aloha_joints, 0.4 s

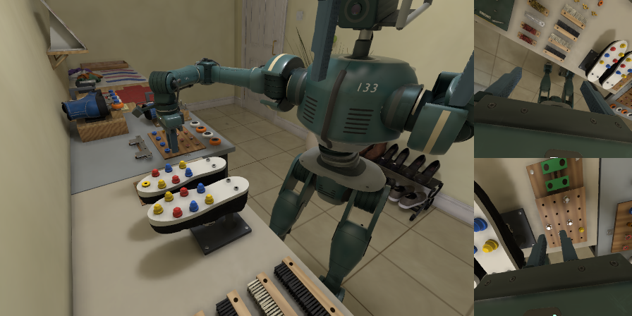R joints 87 84 -82 113 -88 95 44, 375 -406 162, 0 1 -100, -26 -96 -1, 26. L joints 148 15 -130 60 -34 105 -148, 470 151 481, 0 0 -100, 0 -100 0, 110. Torso joints 369. Base. Camera 728 203 527, -63 -58 -52, -68 74 1
[2.584, 0.254, -2.278, 1.039, -0.593, 1.834, -2.588, 1.00, 1.524, 1.461, -1.436, 1.968, -1.535, 1.650, 0.776, 0.23, 0.369, 0.000, 0.000, 0.000]

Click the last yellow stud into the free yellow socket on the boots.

[2.584, 0.251, -2.277, 1.032, -0.593, 1.838, -2.591, 1.00, 1.407, 1.716, -1.532, 2.066, -1.601, 1.448, 0.620, 0.23, 0.368, 0.000, 0.000, 0.000]
